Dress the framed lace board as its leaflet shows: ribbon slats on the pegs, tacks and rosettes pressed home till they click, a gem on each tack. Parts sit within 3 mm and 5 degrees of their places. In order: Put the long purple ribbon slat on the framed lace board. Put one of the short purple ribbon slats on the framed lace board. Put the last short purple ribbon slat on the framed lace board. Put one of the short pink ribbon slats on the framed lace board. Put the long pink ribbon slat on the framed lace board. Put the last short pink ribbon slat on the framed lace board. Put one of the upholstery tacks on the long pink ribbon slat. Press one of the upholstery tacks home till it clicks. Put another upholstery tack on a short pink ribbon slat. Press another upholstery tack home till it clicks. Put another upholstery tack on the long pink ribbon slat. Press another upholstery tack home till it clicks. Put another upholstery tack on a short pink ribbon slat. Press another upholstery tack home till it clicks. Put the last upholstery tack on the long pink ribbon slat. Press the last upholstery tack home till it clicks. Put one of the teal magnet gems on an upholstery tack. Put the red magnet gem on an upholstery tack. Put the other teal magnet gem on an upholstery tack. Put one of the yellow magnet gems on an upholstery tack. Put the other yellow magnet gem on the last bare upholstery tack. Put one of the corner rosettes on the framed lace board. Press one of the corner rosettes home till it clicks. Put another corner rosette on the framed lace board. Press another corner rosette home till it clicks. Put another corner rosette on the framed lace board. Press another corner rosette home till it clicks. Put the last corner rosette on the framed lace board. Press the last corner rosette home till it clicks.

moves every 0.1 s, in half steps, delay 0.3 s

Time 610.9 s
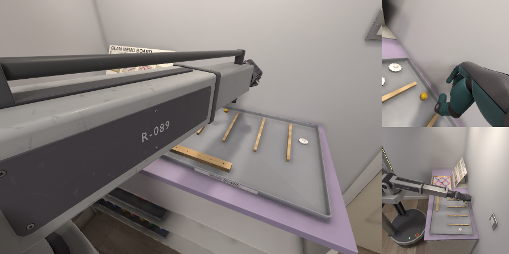C536 R548595437501598522507478597013t518525604i517570605m506536587r491531578l481532571e537547378

R489526504483466495500
R489524504482466498500
R490524501485468499500
R492522501487472500500
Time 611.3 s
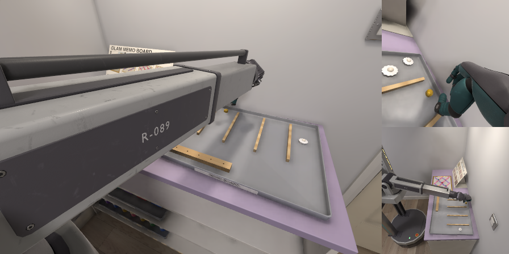C536 R546600437501599513486487598013t518525604i517570605m506537587r491531578l481532571e540548382

R494526502489478500500
R496528501492486501500
R498518501
R500506500
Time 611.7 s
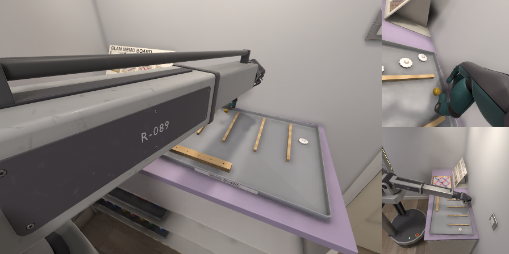C536 R544605437500600503465498594013t518525604i517570605m506537587r491531578l481532571e544550390

R500500500500500500500
hold
hold
hold
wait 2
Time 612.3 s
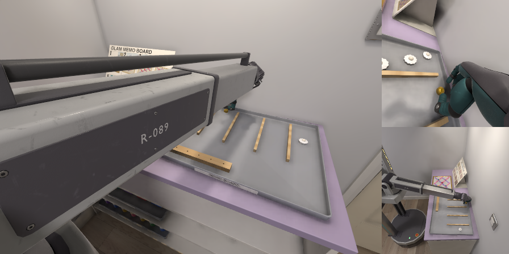C536 R543608437500600500461500592013t518525604i517570605m506537587r491531578l481532571e545553393

hold
R502470499
R501440496
R492436477
R484454461
R487474469
hold
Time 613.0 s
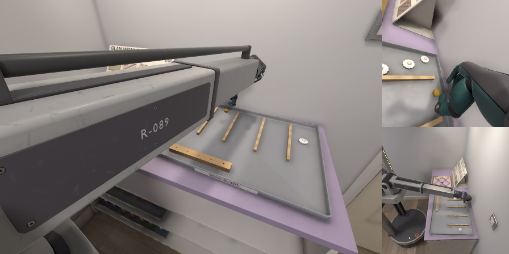C536 R543600437500600500461500592013t518525604i517570605m506537587r491531578l481532571e545547392

hold
hold
hold
Rt513507503i500506502m500502503r500500501
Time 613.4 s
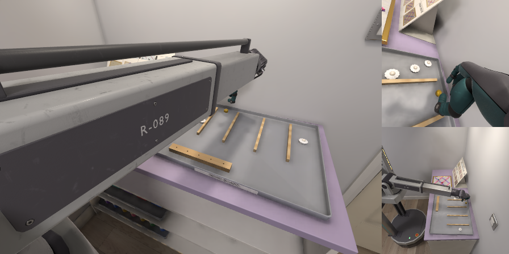C536 R541596432500600500461500592013t518525604i517570605m506537587r491531578l481532571e542542387

Rt536524501i499529508m498522527r499506514l500501502
Rt547543490i504554499m497572535r494546539l492520525
Rt537556476i508559486m498598513r492585530l482558530
Rt509556469i509538484m500589485r493595503l476578511
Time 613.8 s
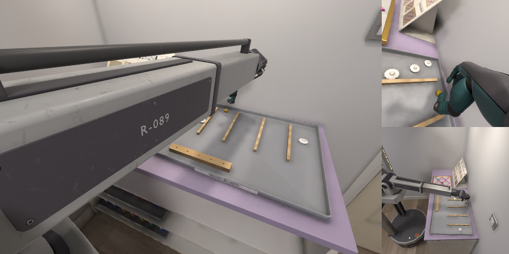C536 R541596432500600500461500592013t524528606i517574607m506538589r491531579l482532571e542542387

Rt491541474i506517488l484564491
Rt491520485i503506494m501512491l495530487
Rt496503499i498494506m500494505r500509492l501509493
Rt497486511i492466523m499463520r501486509l501498502
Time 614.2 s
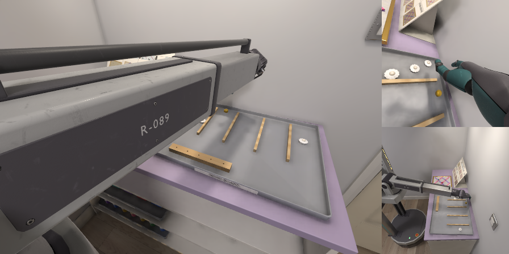C536 R541596432500600500461500592032t569589582i524635598m504639608r483620610l461596599e542542387

Rt487471515i491434527m500418510r503439517l505470514
Rt474460509i495427516m502406483r506410498l514435505
Rt467458496i500445502m503432469r507417472l518427483
Rt475470492i501473496m502472476l511450472
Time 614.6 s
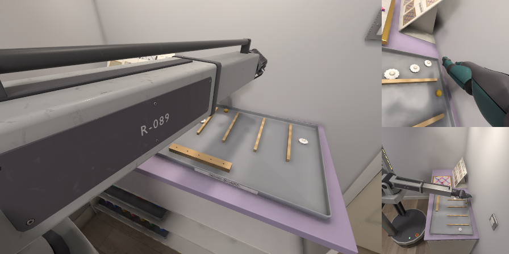C536 R541596432500600500461500592012t559594582i520618612m503624617r483627605l460612590e542542387

Rt487484494i500491498m501491487r501484478l508479476
Rt495495497i500495499m501495492r502495489l505496492
R501500502t497497498r501498493l502498495
R503502508504510501500t497499499i500499500
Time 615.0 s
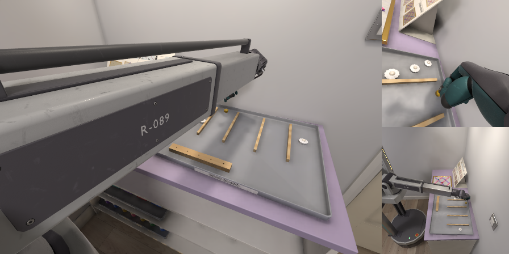C536 R541596432500600500461500592000t526549583i518553620m506540594r490535587l477535579e542542387

R505504513509520501500t499499499i500499500r500499498
R507508519513528500500t499500500
R508510523517532500500
R509510524518534502500
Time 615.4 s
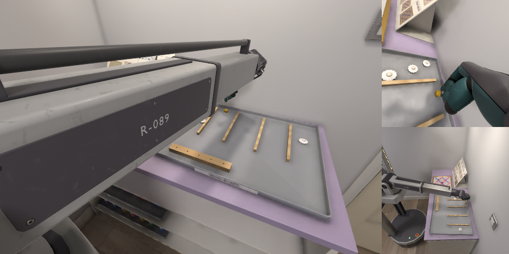C536 R541596433500600502465498594000t522545580i518551620m507536587r491532578l480532572e542542387

R509510524518534502500
R508510523516534503500
R507512521516530503500
R505520515511522502500
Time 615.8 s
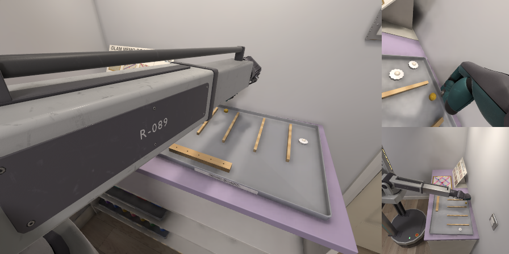C536 R543598438500599513487487598000t522545580i518550619m507536587r491531578l480532571e538546384

R503530509507512502500
R501524504
R503508501502502499500
hold
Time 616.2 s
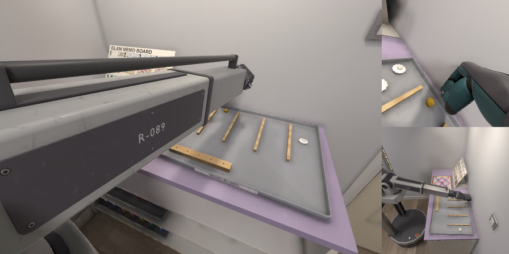C536 R544601442501598522506478597000t522545580i518550619m507536587r491531578l480532571e533552383

hold
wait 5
R500510500
R499520498
R499526498
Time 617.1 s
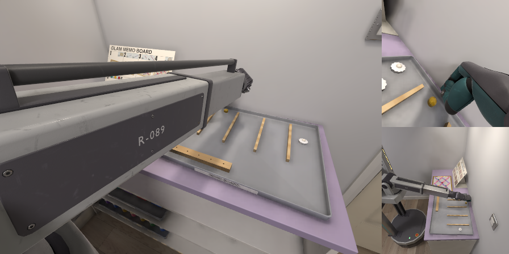C536 R544603442502597523507477597000t522545580i518550619m507536587r491531578l480532571e533555383

R502524499
R502520499
R502516499
R500512500
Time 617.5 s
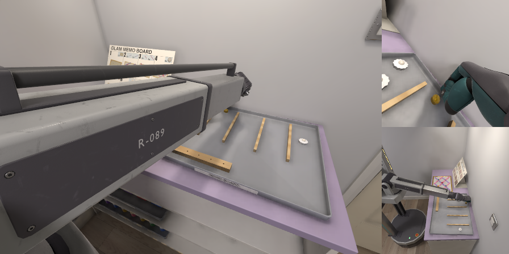C536 R544608442502597523507477597000t522545580i518550619m507536587r491531578l480532571e533558383

R500508500
R501504497
R502502495
R501500491
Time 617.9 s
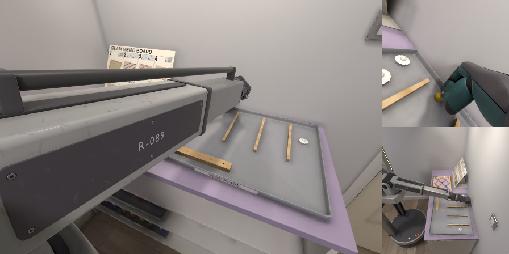C536 R544611442502597523507477597000t522545580i518550619m507536587r491531578l480532571e533561383

R500500489
R499500485
R500500481
R499500479
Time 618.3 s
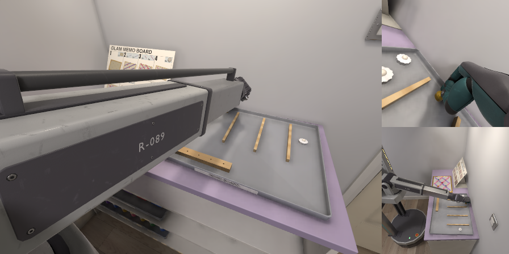C536 R544611441502597523507477597000t522545580i518550619m507536587r491531578l480532571e533561382

R499500479
R499500479
R500498481
R500494489
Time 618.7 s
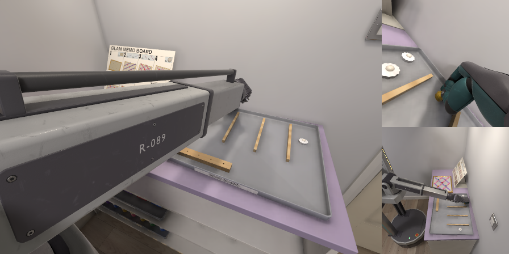C536 R544611437502597523507477597000t522545580i518550619m507536587r491531578l480532571e532561379

R502492499
R501494504
hold
hold
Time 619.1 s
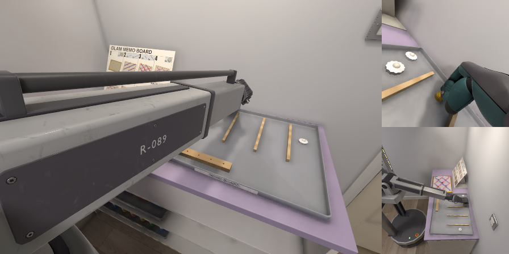C536 R543610434502597523507477597000t522545580i518550619m507536587r491531578l480532571e532561375

R502500499
R502494499
R502472499
R499446498
R497434491
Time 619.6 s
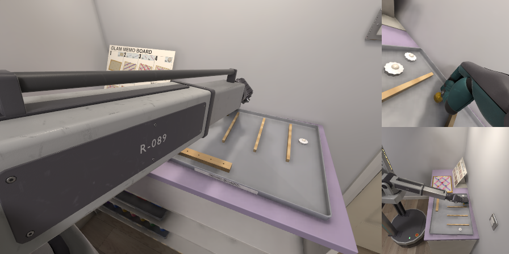C536 R543610435502597523507477597000t522545580i518550619m507536587r491531578l480532571e532560376

R495438485
R496462489
hold
hold
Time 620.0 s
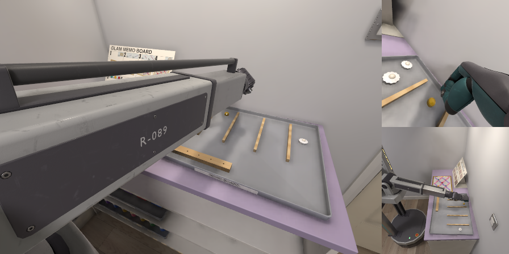C536 R543599433502597523507477597000t522545580i518550619m507536587r491531578l480532571e531552375

hold
hold
Rt499500506i499507502
Rt497491525i498525504
Rt495466540i498537503l501500500
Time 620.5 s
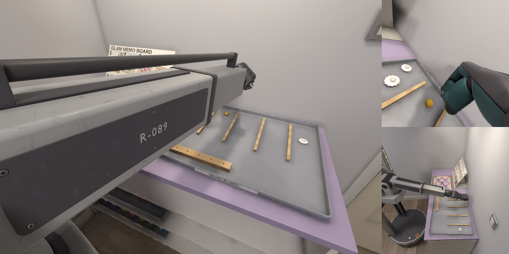C536 R542596432502597523507477597000t522545580i518550619m507536587r491531578l480532571e530548373

Rt494448534i499543497
Ri500531495l502500500
Rt498474503
Rt499489499
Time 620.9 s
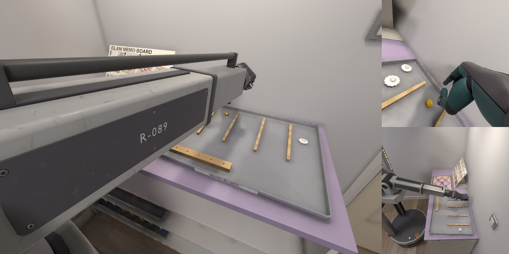C536 R542596432502597523507477597014t518529613i515579623m507536587r491531578l481532571e530548373

hold
R502502499498500501500t500501500i500498501
R503512497490502501500t500506500i500495502
R503524497482504502500t500510500i500492502
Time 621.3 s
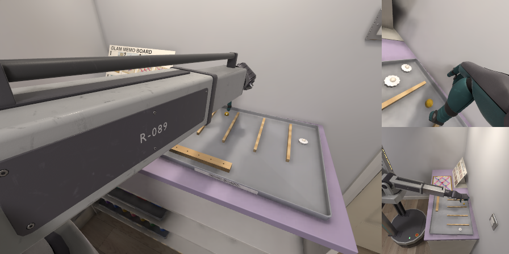C536 R542596432502597523507477597063t515492622i516603619m507536587r491531578l481532571e530548373

R504520499t500511500i500491503
Rt500510496i499491499
Rt500511489i499491495
Rt500510487i499491490
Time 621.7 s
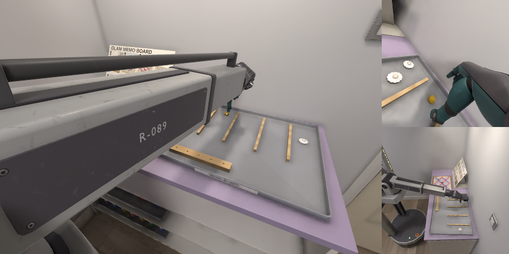C536 R543599432501599515509485598053t515499622i516597621m507536586r491531578l481532571e531548375

Rt501509489i501491487
Rt501509493i502490489
Rt501509495i502490493
Rt501505497i502490497
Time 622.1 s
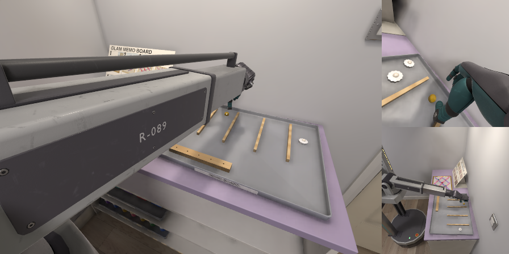C536 R543599432501599514509486599033t515512611i514585614m507536586r491531578l481532571e531549376

Rt500504498i500498499
Rt500504499i500497500
R500500500498500501500t500502500i500497499l501501499
Rt501507498i502490496m500499497r500499497l501500498
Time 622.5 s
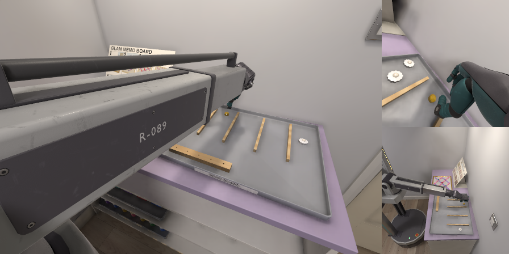C536 R543599432501599514509486599018t517521605i517573606m507536586r491531578l481532571e531549376

Rt500501500i500499500m499500500r500500499l501501500
Rt501504499i501496499m500500499r500500499l501500499
Rt500498501i499504502m500501502r500501501l501500501
hold
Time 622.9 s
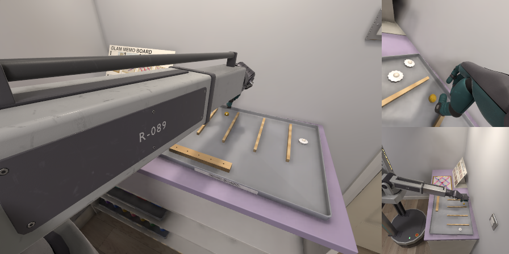C536 R543599432501599514509486599010t517526604i518567603m507536585r491531577l481532570e531548376

hold
R502502499t500499500
R504516499490502501500
R504532499480504503500
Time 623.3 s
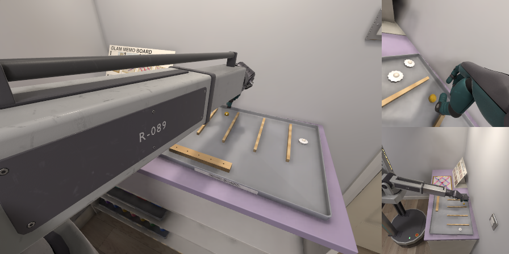C536 R543599432501599514509486599012t517526604i517570605m507536586r491532578l482532570e531548376

R504540499479504501500
R504538499485502501500
R502524499492502501500
hold
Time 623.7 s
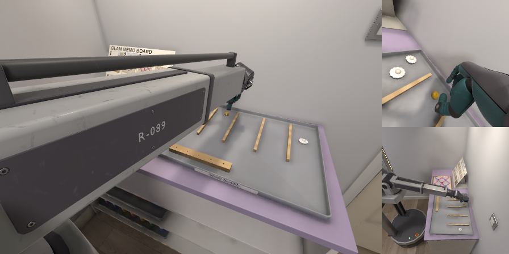C536 R543604431500600505511495599013t517525604i517570605m507536587r491532578l482532570e531549379

hold
hold
hold
hold
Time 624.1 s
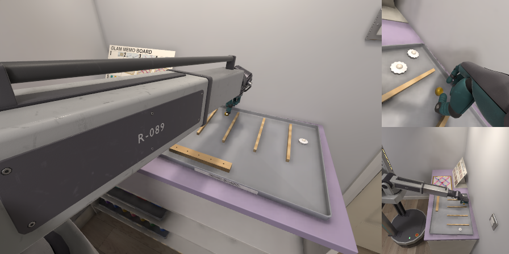C536 R543608431500600500512500599013t517525604i517570605m507536587r491532578l482532570e531552382

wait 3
R502512499
R503524501
R503530501
R503526501
R503522501
R503518501
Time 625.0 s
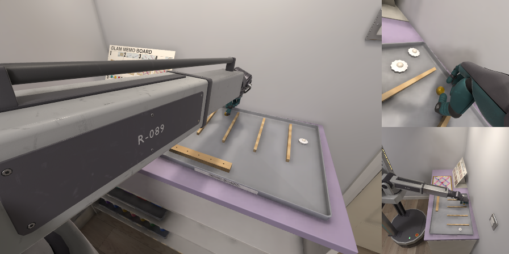C536 R543610431500600500512500599013t517525604i517570605m507536587r491532578l482532570e531554382

R502512499
R500508500
hold
hold
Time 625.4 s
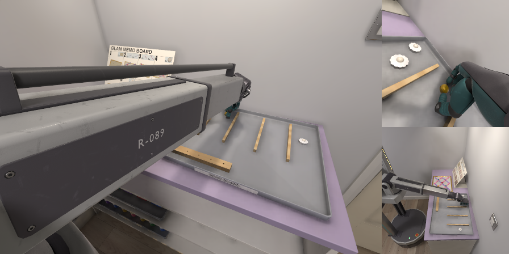C536 R544615431500600500512500599013t517525604i517570605m507536587r491532578l482532570e532558382

Rt500502500i500499501
Rt500505500i500496500
hold
Ri501495500
Ri501495500
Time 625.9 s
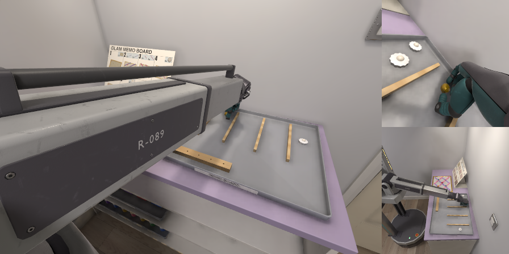C536 R544616431500600500512500599013t517525604i517570605m507536587r491532578l482532570e532559382

Rt501502500
Ri500495499
Rt500499499i500498499
Rt500501498i501496498m500499497r500499496l501500498
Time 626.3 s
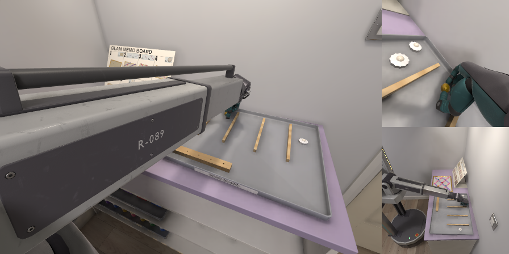C536 R543616431500600500512500599006t517530604i518567605m507536587r491532578l482532570e532559382

Rt500502498m500498496l502499496
Rt500504499i501496499m500498496r500499496
Ri500496499m500498496r500499496l502499496
Rm500498496r500499496l501499496
